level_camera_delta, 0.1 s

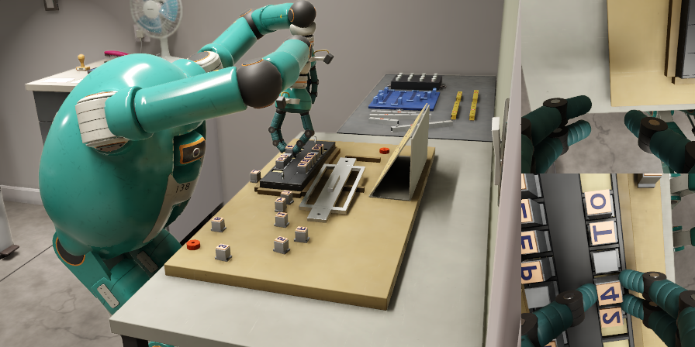R 49 460 1382, -11 99 -12, -91 -5 42, 16, tips 0 -16 145, 12 17 146, -12 17 146. L 104 401 1615, 1 100 -1, -44 0 -90, 27, tips 0 22 145, 12 -22 146, -12 -22 146. Base. Camera 539, -2 36 93, 100 6 0

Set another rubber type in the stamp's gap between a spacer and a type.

R501507500500500500485t500502500i500498500m500497499 L500500500500500500501t500500500i500500500m500500500 B500500500
